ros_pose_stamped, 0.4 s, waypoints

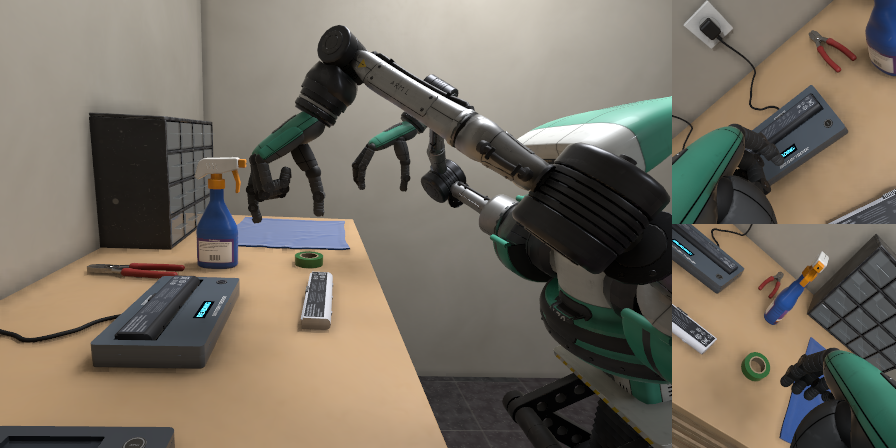R 468 -212 179, 0 0 -100, 100 0 0, 74, tips 15 2 125, 21 91 125, 4 92 125, -12 92 122, -27 94 108. L 651 67 168, -15 0 -99, -99 0 15, 50, tips 15 -2 125, 15 -91 125, 6 -44 74, -10 -40 66, -22 -39 59. Camera 611 629 278, -5 -97 -22, -100 5 5
right_pose: {position: {x: 0.4683, y: -0.2118, z: 0.1795}, orientation: {x: 0.706, y: 0.708, z: 0.000, w: 0.003}}
right_gripper: {position: 0.0744}
right_thumb: {thumb_x: 0.0150, thumb_y: 0.0022, thumb_z: 0.1247}
right_index: {index_x: 0.0208, index_y: 0.0913, index_z: 0.1253}
right_middle: {middle_x: 0.0039, middle_y: 0.0918, middle_z: 0.1253}
right_ring: {ring_x: -0.0125, ring_y: 0.0921, ring_z: 0.1217}
right_little: {little_x: -0.0273, little_y: 0.0936, little_z: 0.1076}
left_pose: {position: {x: 0.6509, y: 0.0668, z: 0.1682}, orientation: {x: 0.706, y: -0.704, z: -0.053, w: 0.054}}
left_gripper: {position: 0.0501}
left_thumb: {thumb_x: 0.0148, thumb_y: -0.0022, thumb_z: 0.1246}
left_index: {index_x: 0.0155, index_y: -0.0910, index_z: 0.1252}
left_middle: {middle_x: 0.0062, middle_y: -0.0437, middle_z: 0.0742}
left_ring: {ring_x: -0.0099, ring_y: -0.0400, ring_z: 0.0661}
left_little: {little_x: -0.0216, little_y: -0.0388, little_z: 0.0593}

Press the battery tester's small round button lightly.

right_pose: {position: {x: 0.4685, y: -0.2116, z: 0.1795}, orientation: {x: 0.706, y: 0.708, z: 0.000, w: 0.003}}
right_gripper: {position: 0.0745}
right_thumb: {thumb_x: 0.0151, thumb_y: 0.0019, thumb_z: 0.1249}
right_index: {index_x: 0.0207, index_y: 0.0911, index_z: 0.1254}
right_middle: {middle_x: 0.0043, middle_y: 0.0917, middle_z: 0.1253}
right_ring: {ring_x: -0.0125, ring_y: 0.0920, ring_z: 0.1217}
right_little: {little_x: -0.0272, little_y: 0.0936, little_z: 0.1078}
left_pose: {position: {x: 0.6469, y: 0.0702, z: 0.1718}, orientation: {x: 0.706, y: -0.704, z: -0.055, w: 0.055}}
left_gripper: {position: 0.0500}
left_thumb: {thumb_x: 0.0155, thumb_y: -0.0026, thumb_z: 0.1246}
left_index: {index_x: 0.0155, index_y: -0.0908, index_z: 0.1253}
left_middle: {middle_x: 0.0063, middle_y: -0.0438, middle_z: 0.0739}
left_ring: {ring_x: -0.0099, ring_y: -0.0400, ring_z: 0.0658}
left_little: {little_x: -0.0212, little_y: -0.0393, little_z: 0.0590}
